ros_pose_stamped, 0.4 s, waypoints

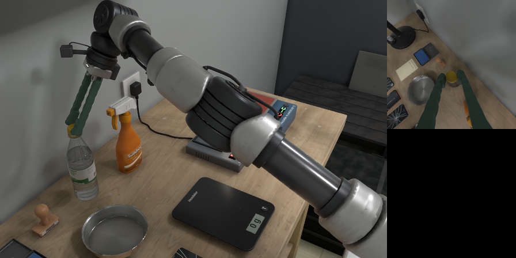R 58 -745 1105, 43 -25 -87, -49 -87 1, 30. Camera 559 -127 1623, -70 -41 -58, -51 86 1
pose: {position: {x: 0.0580, y: -0.7446, z: 1.1054}, orientation: {x: 0.935, y: -0.245, z: 0.246, w: 0.068}}
gripper: {position: 0.0299}

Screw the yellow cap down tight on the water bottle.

pose: {position: {x: 0.0596, y: -0.7456, z: 1.0955}, orientation: {x: 0.917, y: -0.307, z: 0.242, w: 0.084}}
gripper: {position: 0.0000}
